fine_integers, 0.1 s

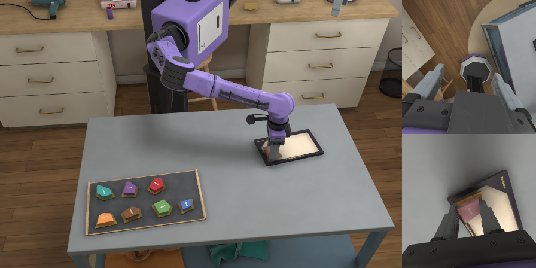R 553 -322 43, 0 0 -100, -51 86 0, 40. L 551 211 340, 0 0 -100, 1 -100 0, 94. Base. Camera 821 -1257 1078, -36 60 -71, 86 51 0
55293,-32234,4256,-8208,30279,28,4009,55143,21064,34026,-31411,-129,-59,9400,0,0,0

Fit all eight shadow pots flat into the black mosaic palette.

55313,-32232,3214,-8230,30261,27,3228,55143,21079,34020,-31411,-132,-34,9400,0,1,3
